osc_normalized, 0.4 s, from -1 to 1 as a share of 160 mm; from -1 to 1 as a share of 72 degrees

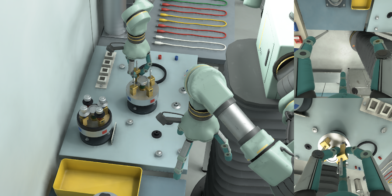R 511 -109 131, 0 0 -100, -34 -94 0, 16, tips 0 -17 146, 14 8 147, -14 8 146. L 329 412 329, 0 0 -100, 45 -89 0, 142, tips 0 82 147, 71 -41 147, -71 -41 147. Base. Camera 429 1178 1266, 2 -71 -70, -100 -5 2

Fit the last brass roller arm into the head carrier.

[0.022, -0.011, -0.036, -0.006, 0.014, 0.035, 0.98, 0.000, 0.000, 0.000, 0.000, 0.000, 0.000, 0.000, 0.000, 0.000, 0.000, 0.000, 0.000, 0.000, 0.000, 0.000, -1.00, 0.000, 0.000, 0.000, 0.000, 0.000, 0.000, 0.000, 0.000, 0.000, 0.000, 0.000, 0.000]
